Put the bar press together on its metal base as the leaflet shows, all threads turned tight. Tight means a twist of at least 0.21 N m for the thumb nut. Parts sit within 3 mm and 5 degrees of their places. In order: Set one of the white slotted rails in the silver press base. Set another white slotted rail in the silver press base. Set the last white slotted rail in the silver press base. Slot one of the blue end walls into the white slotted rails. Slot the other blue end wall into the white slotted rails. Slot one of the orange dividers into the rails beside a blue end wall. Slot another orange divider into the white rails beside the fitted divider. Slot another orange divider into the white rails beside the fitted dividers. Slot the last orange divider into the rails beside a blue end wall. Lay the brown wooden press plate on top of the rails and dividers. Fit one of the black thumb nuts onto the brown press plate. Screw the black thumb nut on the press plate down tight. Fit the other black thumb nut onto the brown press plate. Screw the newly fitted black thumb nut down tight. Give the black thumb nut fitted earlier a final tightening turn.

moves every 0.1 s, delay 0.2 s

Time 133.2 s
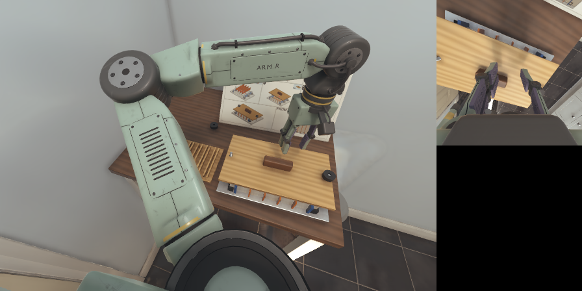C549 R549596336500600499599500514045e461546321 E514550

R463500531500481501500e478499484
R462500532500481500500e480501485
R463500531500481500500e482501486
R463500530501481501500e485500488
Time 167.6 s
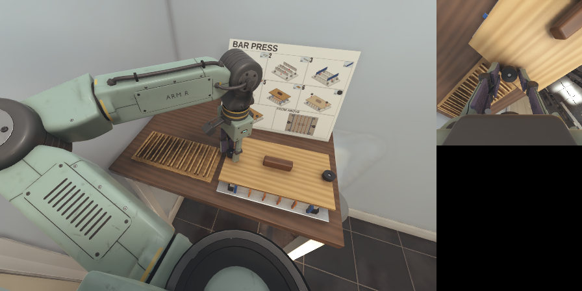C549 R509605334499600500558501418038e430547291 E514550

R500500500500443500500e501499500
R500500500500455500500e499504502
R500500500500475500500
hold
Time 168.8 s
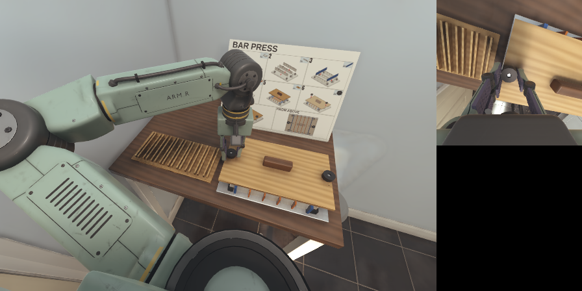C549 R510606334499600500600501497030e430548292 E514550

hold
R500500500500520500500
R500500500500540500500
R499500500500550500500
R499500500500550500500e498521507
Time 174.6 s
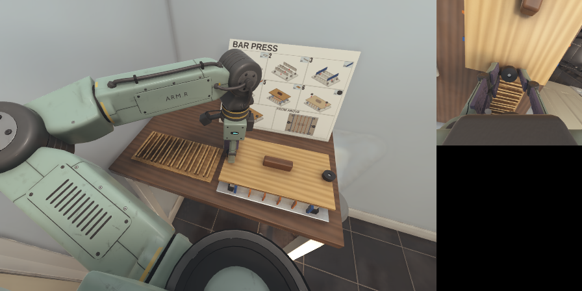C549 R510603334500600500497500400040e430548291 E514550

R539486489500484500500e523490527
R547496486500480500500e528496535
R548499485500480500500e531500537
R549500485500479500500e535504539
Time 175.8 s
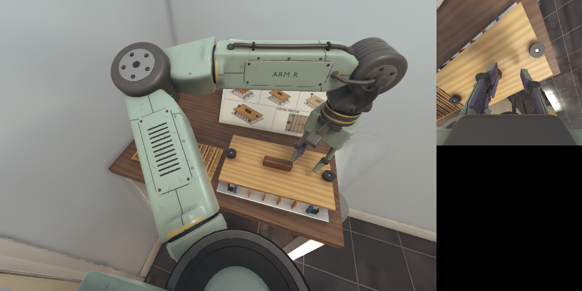C549 R561596318499600500566501425045e469543324 E514550

R527512492500488499500e529513512
R514510496500494499500e515512508
Re505506503
hold
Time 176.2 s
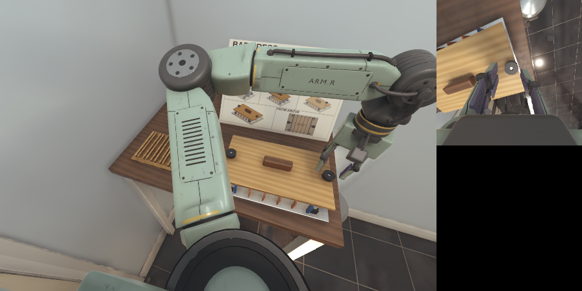C549 R575599314500600500581500441045e487547331 E514550

hold
R500506500
R500513500
R500516499
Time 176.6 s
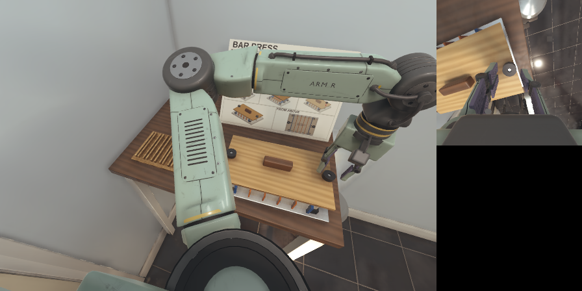C549 R576600314500600500581500441045e487548332 E514550

R500513500
R500508500
hold
hold
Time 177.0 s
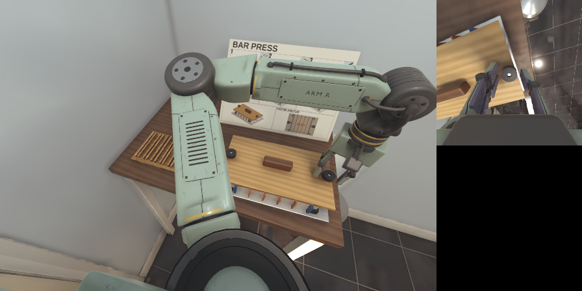C549 R576606314500600500581500441045e487551332 E514550

R500500500500500500475
hold
hold
hold
hold
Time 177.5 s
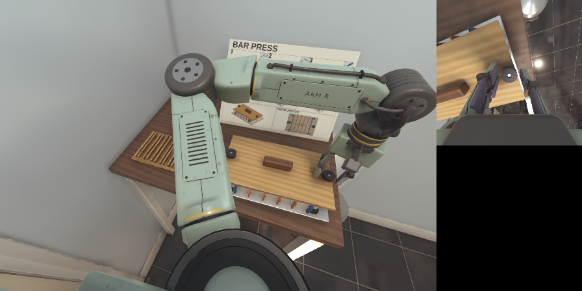C549 R576606314500600500581500441040e487551332 E514550

hold
hold
hold
R499500500500520500500
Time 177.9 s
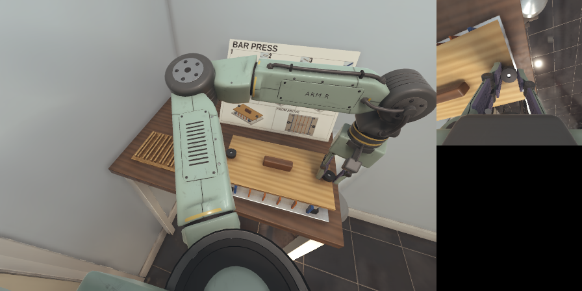C549 R576606314500600500581500441029e487551333 E514550

R499500500500540500500e502513504
R499500500500550500500
R499500500500551500500
R500500500500551500500e504515504
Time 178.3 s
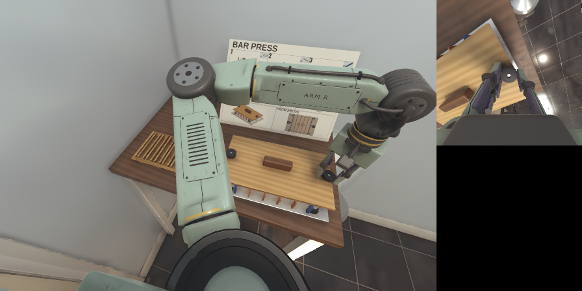C549 R576606314500600500555500417029e488555334 E514550

R500500501500551500500
R500500501500551500500e501500500
R500500501500551500500e500496499
R500500501500551500500
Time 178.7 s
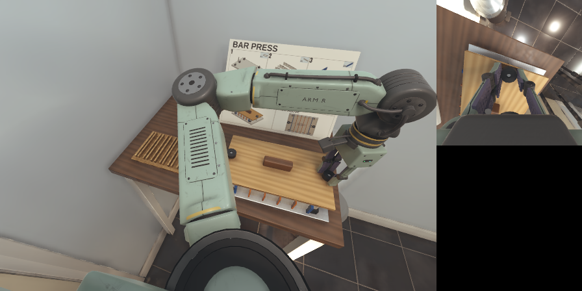C549 R576606314500600500496500400029e489560335 E514550

R500500501500551500500e500500500
R500500501501551500500e500496499
R500500501501551500500e500503501
R500500501500551500500e500497499
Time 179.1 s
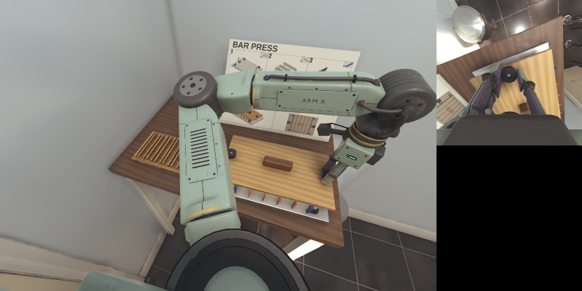C549 R576606314500600499431500428029e489560335 E514550

R500500501500551500500e499496499
R501500500500548500500
R501500500500546500500e500502501
R500500499500545500500e497495499
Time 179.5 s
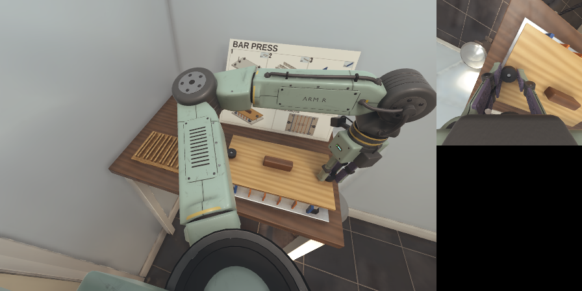C549 R575606314500600500400500499030e489560335 E514550

R500500498500545500500e498499500
R499500498500545500500e501506501
R499500499499547500500e499498499
R499500499499546500500e499497499
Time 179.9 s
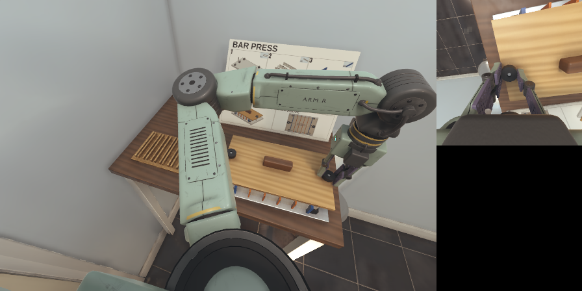C549 R576606314500600501419500558030e489560335 E514550

R501500500500542500500
R501500500500528500500
R500500499
R499500499500503500500
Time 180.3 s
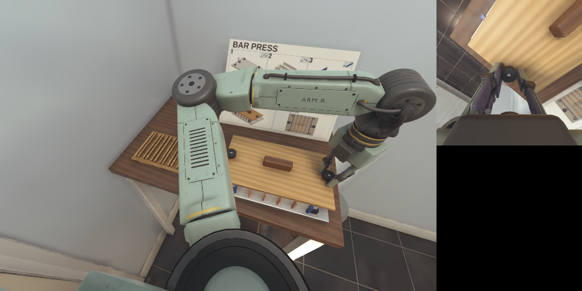C549 R576606314500600500466500594030e489561335 E514550

hold
hold
R499500499500514501500e502500500
R499500499500525501500
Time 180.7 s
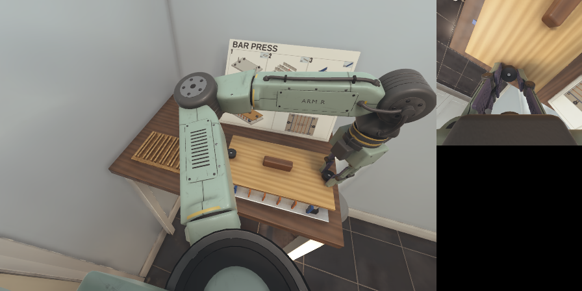C549 R576606314501600500470500595029e489562335 E514550

R498500499500520501500
R498500500
R499500500500503500500
hold
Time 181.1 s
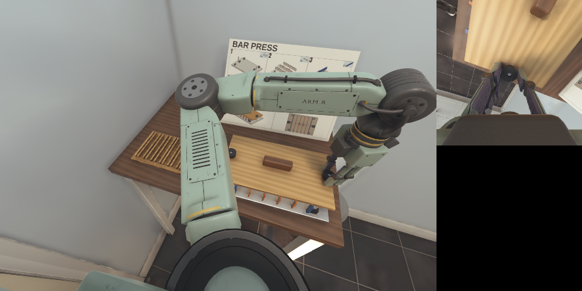C549 R576605314500600500492500600030e490563336 E514550

hold
R499500500500501501510
hold
R499500500
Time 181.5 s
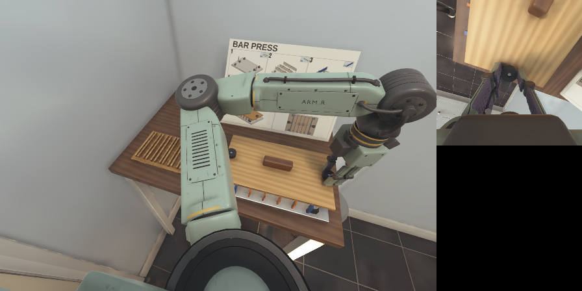C549 R576605314500600500493500600031e490563336 E514550

hold
hold
hold
R500483500
R500465498e502480497
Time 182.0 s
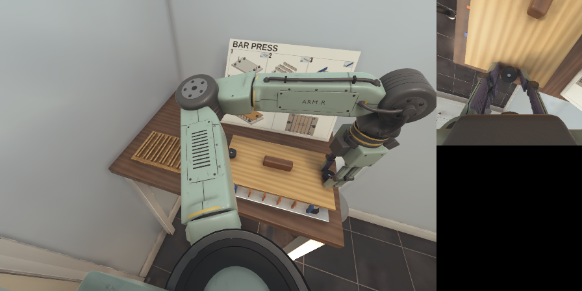C549 R576605314500600500494500600040e490563336 E514550

R498451491e503472495
R495450483e504472494
R494457480e504476494
R494467482e503481495
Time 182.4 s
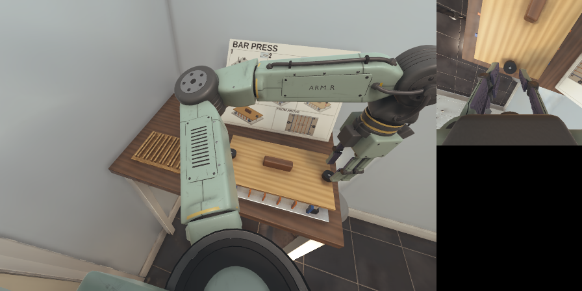C549 R575591312500600500494500600040e491554334 E514550

R496481489e501488497
hold
hold
hold
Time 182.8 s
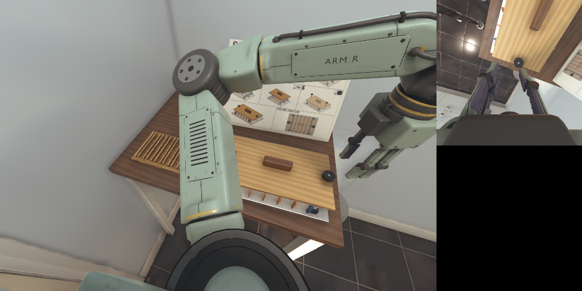C549 R573580306500600501494499600040e492548333 E514550

hold
hold
hold
hold
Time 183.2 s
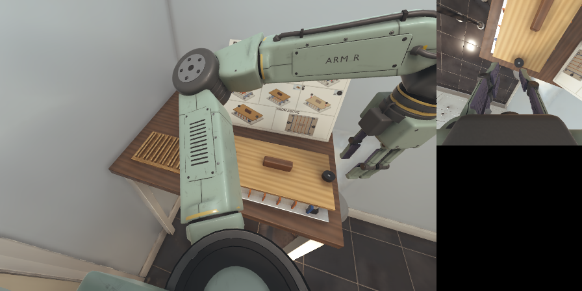C549 R573580306500600500494500600040e492549333 E514550

hold
hold
hold
hold
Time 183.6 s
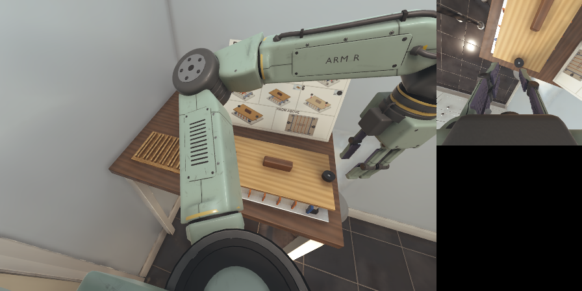C549 R573580306500600500494500600040e492549333 E514550

hold
hold
hold
hold
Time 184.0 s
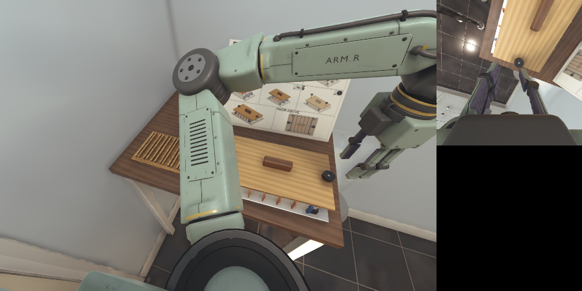C549 R573580306500600500494500600040e492549333 E514550

done
